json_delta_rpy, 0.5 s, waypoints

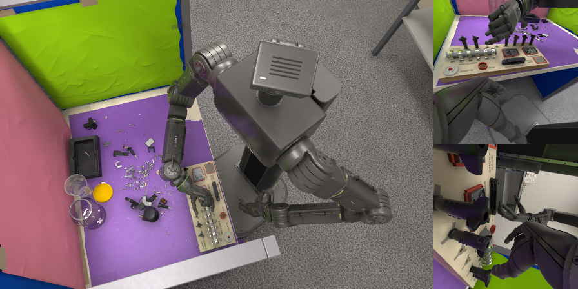R 305 62 77, 36 77 -52, -88 46 7, 31, tips 12 9 105, 12 69 105, 6 36 62, -8 34 56, -18 32 50. L 120 127 41, -48 -49 -73, -88 30 38, 81, tips 13 10 103, 18 -89 104, 3 -90 105, -11 -90 102, -24 -88 86. Base. Camera 457 249 1385, -25 -26 -93, -79 61 4

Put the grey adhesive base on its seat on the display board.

{"right": {"position": {"x": 50.8, "y": -5.3, "z": 56.9}, "rotation": {"roll": 15.3, "pitch": 8.8, "yaw": -21.7}, "thumb": {"thumb_x": 0.1, "thumb_y": 0.1, "thumb_z": 0.1}, "index": {"index_x": 0.1, "index_y": -0.1, "index_z": -0.4}, "middle": {"middle_x": 0.0, "middle_y": -0.5, "middle_z": -0.7}, "little": {"little_x": -0.2, "little_y": 0.4, "little_z": -0.4}}, "left": {"position": {"x": 0.3, "y": 0.1, "z": -0.1}}, "base": {"forward": -0.2, "left": -0.1, "turn_left": 0.0}}
